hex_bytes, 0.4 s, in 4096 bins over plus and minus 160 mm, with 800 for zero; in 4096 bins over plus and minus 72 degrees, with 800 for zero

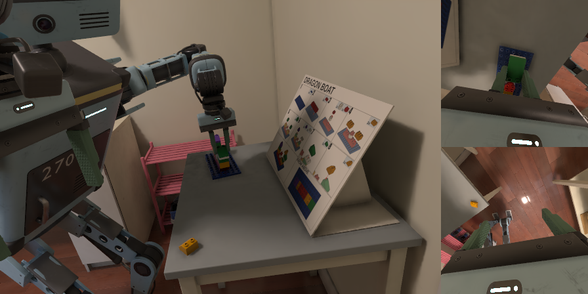R -202 140 238, 0 100 0, -32 0 -95, 110. L -46 336 785, 1 100 -1, -98 1 -18, 30. Base. Camera 423, -6 39 92, 99 15 0

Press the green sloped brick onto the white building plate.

80080080080080080000080A8047DA7FD7F6800D91800800800
